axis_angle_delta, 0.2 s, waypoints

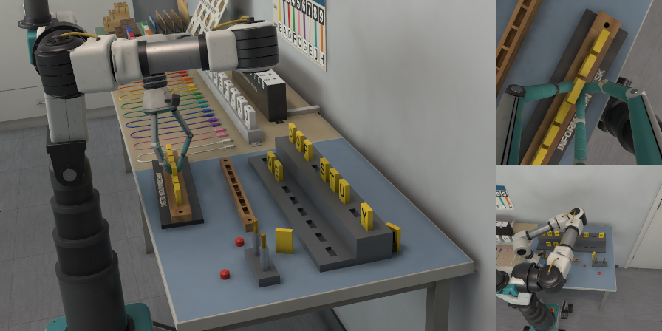R 246 -64 85, 4 -27 -96, -99 10 -7, 7, tips 0 -15 199, 8 4 198, -4 5 198. Base. Camera 72 -1661 813, 20 89 -42, 97 -25 -6

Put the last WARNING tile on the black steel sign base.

position: 0.0 0.0 -0.3; rotation: 0.12 0.12 -0.99 0.5; gripper: 0.0; thumb: 0.0 1.6 -0.5; index: -0.1 -0.9 -0.2; middle: 0.4 -1.4 -0.4
base: 0.0 0.0 0.0
